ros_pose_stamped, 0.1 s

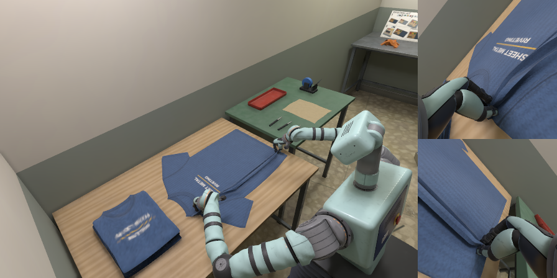R 598 -304 14, -1 0 -100, 100 0 -1, 2, tips 13 28 105, 18 41 105, 3 43 105. L 592 306 14, 0 0 -100, -100 0 0, 1, tips 13 -28 105, 18 -42 106, 1 -42 105. Base. Camera -50 726 1027, 62 -49 -61, -66 -75 -7
right_pose: {position: {x: 0.5979, y: -0.3043, z: 0.0138}, orientation: {x: -0.706, y: -0.708, z: 0.003, w: 0.001}}
right_gripper: {position: 0.0016}
right_thumb: {thumb_x: 0.0135, thumb_y: 0.0279, thumb_z: 0.1052}
right_index: {index_x: 0.0180, index_y: 0.0414, index_z: 0.1053}
right_middle: {middle_x: 0.0033, middle_y: 0.0429, middle_z: 0.1050}
left_pose: {position: {x: 0.5917, y: 0.3065, z: 0.0139}, orientation: {x: -0.707, y: 0.707, z: 0.000, w: 0.003}}
left_gripper: {position: 0.0014}
left_thumb: {thumb_x: 0.0130, thumb_y: -0.0282, thumb_z: 0.1053}
left_index: {index_x: 0.0182, index_y: -0.0421, index_z: 0.1055}
left_middle: {middle_x: 0.0014, middle_y: -0.0422, middle_z: 0.1049}
base: {forward: 0.0000, left: 0.0000, turn_left: 0.000}

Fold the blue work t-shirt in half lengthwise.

right_pose: {position: {x: 0.5990, y: -0.3043, z: 0.0151}, orientation: {x: -0.707, y: -0.707, z: 0.004, w: 0.002}}
right_gripper: {position: 0.0000}
right_thumb: {thumb_x: 0.0173, thumb_y: 0.0637, thumb_z: 0.0863}
right_index: {index_x: 0.0147, index_y: 0.0186, index_z: 0.0923}
right_middle: {middle_x: 0.0044, middle_y: 0.0323, middle_z: 0.0986}
left_pose: {position: {x: 0.5920, y: 0.3071, z: 0.0142}, orientation: {x: -0.708, y: 0.707, z: 0.001, w: 0.003}}
left_gripper: {position: 0.0000}
left_thumb: {thumb_x: 0.0170, thumb_y: -0.0650, thumb_z: 0.0857}
left_index: {index_x: 0.0139, index_y: -0.0181, index_z: 0.0912}
left_middle: {middle_x: 0.0047, middle_y: -0.0321, middle_z: 0.0987}
